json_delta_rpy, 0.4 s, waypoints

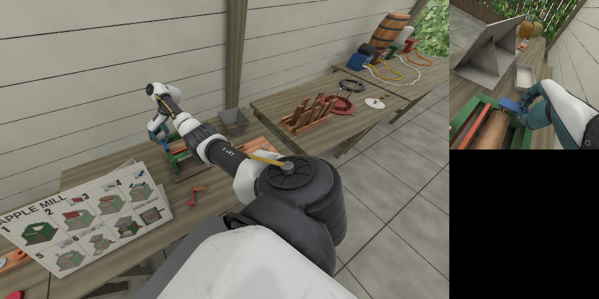R 588 -253 934, -18 7 -98, 40 92 -1, 13, tips 15 31 125, 24 58 126, 6 59 125, -10 43 56, -22 41 51. Base. Head -50 51. Camera 47 -63 1495, 39 -48 -79, -77 -64 1

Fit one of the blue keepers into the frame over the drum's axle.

{"arm": {"position": {"x": -0.2, "y": 0.0, "z": -9.7}, "rotation": {"roll": 0.1, "pitch": 0.0, "yaw": 0.0}, "grip": 0.00, "thumb": {"thumb_x": 4.3, "thumb_y": 25.1, "thumb_z": -9.0}, "index": {"index_x": -3.2, "index_y": -14.4, "index_z": -5.8}, "middle": {"middle_x": -0.5, "middle_y": -9.2, "middle_z": -4.4}, "ring": {"ring_x": -0.3, "ring_y": -0.4, "ring_z": -0.2}, "little": {"little_x": 0.7, "little_y": -0.8, "little_z": 0.7}}, "base": {"forward": -0.3, "left": -0.2, "turn_left": 0.0}, "head": {"pan": 0.1, "tilt": 0.0}}
